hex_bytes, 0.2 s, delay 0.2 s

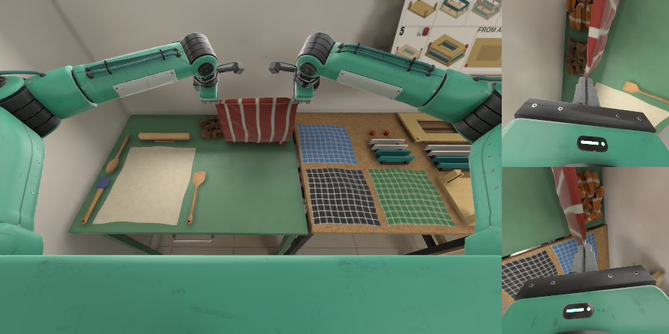R 154 411 571, 1 89 45, 1 -45 89, 3. L -122 414 571, 0 90 44, 0 44 -90, 3. Base. Head 0 55. Camera 1508, 0 82 57, 100 0 0

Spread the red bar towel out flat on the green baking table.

7FF6A5868856801800F6D8019518677AB8037FEF75800800800800800
